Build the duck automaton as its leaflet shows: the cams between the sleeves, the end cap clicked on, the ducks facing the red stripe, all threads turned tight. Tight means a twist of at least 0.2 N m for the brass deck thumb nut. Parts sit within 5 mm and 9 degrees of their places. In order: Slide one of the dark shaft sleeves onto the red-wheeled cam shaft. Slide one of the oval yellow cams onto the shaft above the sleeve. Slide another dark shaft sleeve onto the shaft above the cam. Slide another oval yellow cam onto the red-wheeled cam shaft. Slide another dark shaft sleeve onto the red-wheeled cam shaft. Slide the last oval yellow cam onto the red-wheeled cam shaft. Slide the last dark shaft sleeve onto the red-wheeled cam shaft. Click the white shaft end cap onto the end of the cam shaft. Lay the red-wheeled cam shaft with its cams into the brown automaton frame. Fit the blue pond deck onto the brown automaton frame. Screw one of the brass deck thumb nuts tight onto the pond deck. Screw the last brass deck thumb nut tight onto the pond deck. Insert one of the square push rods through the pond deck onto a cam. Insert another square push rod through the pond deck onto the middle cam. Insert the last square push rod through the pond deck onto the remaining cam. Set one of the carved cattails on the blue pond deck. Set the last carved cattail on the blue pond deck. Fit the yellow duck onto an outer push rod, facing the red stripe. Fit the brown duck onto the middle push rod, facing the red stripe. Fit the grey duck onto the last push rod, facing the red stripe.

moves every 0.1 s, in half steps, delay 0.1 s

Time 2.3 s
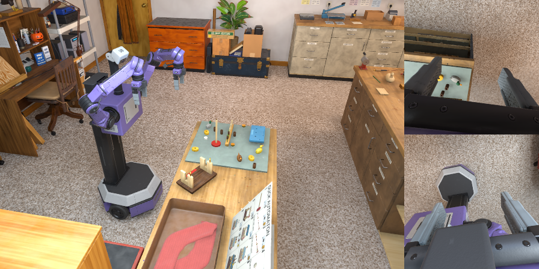C533 R405700647500600500475500403094e340690617 L456709714500600500526500597094e407683776

hold
R500498500 L500498500
R500490500e500490500 L500490500e500490500
R500480500e500480500 L500480500e500480500
R499466502e501466498 L500468500e502466501
R499456502e501456498 L499456502e500456500
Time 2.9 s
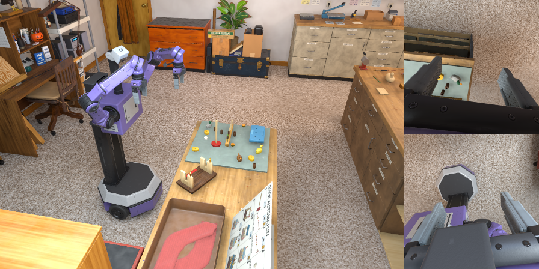C533 R405697647500600500475500403094e340687617 L456706714500600500525500597094e407681775

R500446500e499446504 L500446500e500450497
R500436500e497438510 L500436500e498446493
R500436500e497438510 L500436500e498446493
R500440500e499442504 L500440500e500446497
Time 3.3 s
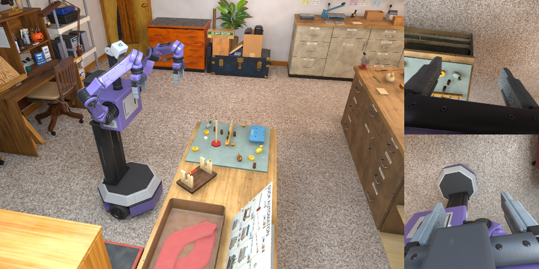C533 R405687647500600500475500403094e340677618 L456696714500600500525500597094e406672775

R500446500e500446500 L500446500e500446500
R500446500e500446500 L500448500e500446500
R500446500e500446500 L500446500e500446500
R500444500e500446500 L500444500e500446500
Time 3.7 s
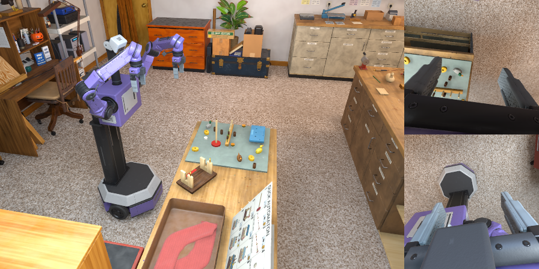C533 R405678647500600500475500403094e340668618 L456687714500600500525500597094e406663774

R500446500e500446497 L499446502e500446500
R500446500e500448500 L500446500e500446500
R500448500e500448497 L500448500e499446502
R500446500e500446500 L500446500e500446500
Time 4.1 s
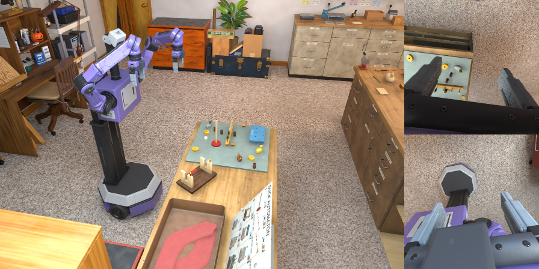C533 R405668647500600500475500403094e340658618 L456677714500600500525500597094e406654774

R499446502e500446500 L500446500e500446500
R499444502e500446500 L500444500e500446500
R499444502e500446500 L500444500e500446500
R500446500e500446500 L500446500e500446500
